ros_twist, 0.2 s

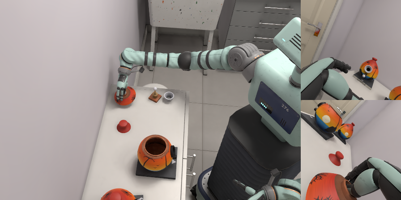R 491 -534 54, 25 22 -94, 70 63 33, 9, tips 14 27 106, 17 49 107, 4 48 107. L 375 131 147, 50 -83 -26, -87 -48 -11, 81, tips 13 10 103, 18 -89 104, 3 -89 105. Base. Camera 827 334 1188, -31 -54 -78, -87 50 0

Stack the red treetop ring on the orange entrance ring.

right_twist: {linear: {x: 0.005, y: 0.012, z: 0.123}, angular: {x: -0.01, y: -0.04, z: -0.13}}
right_gripper: {position: 0.000}
right_thumb: {thumb_x: -0.010, thumb_y: -0.002, thumb_z: 0.001}
right_index: {index_x: -0.001, index_y: -0.006, index_z: 0.001}
right_middle: {middle_x: -0.001, middle_y: -0.008, middle_z: -0.004}
left_twist: {linear: {x: 0.000, y: 0.000, z: 0.000}, angular: {x: 0.00, y: 0.00, z: 0.00}}
left_gripper: {position: 0.081}
left_thumb: {thumb_x: 0.000, thumb_y: 0.000, thumb_z: 0.000}
left_index: {index_x: 0.000, index_y: 0.000, index_z: 0.000}
left_middle: {middle_x: 0.000, middle_y: 0.000, middle_z: 0.000}
cmd_vel: {linear: {x: 0.000, y: 0.000}, angular: {z: 0.00}}
